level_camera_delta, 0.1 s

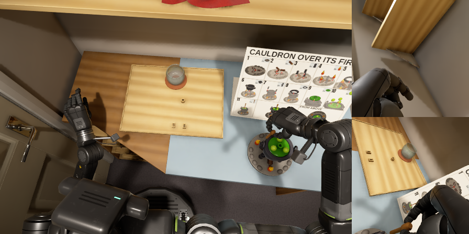R 285 730 239, 0 100 0, -60 -1 80, 2, tips 15 33 124, 17 56 125, 7 45 63, -10 42 56, -22 42 51. L -388 773 405, -25 24 94, 9 97 -23, 22, tips 15 -21 124, 15 -72 125, 7 -43 74, -10 -40 66, -22 -39 60. Base. Camera 927, -4 93 37, 100 4 0

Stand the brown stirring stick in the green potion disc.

R533496477499500500498t501509497i501490497m500500500r500500500l500500500 L500500500500500500501t500499500i500500500m500500500r500500499l501500499 B500500500
